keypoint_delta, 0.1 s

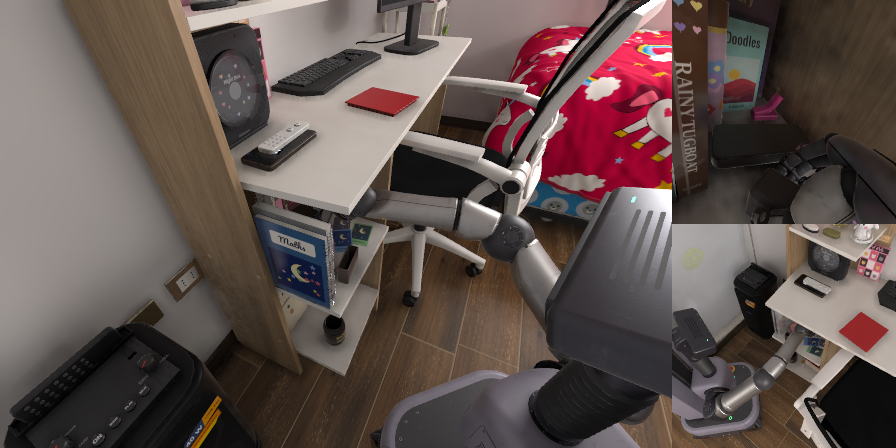R -71 558 619, -53 85 -6, -11 0 99, 29, tips 12 16 104, 18 58 105, 3 57 105, -10 55 102. Camera 903, -2 67 74, 100 3 0

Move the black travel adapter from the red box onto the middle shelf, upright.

R500503500501500495500501504t500498500i500501500m500502500r500502500
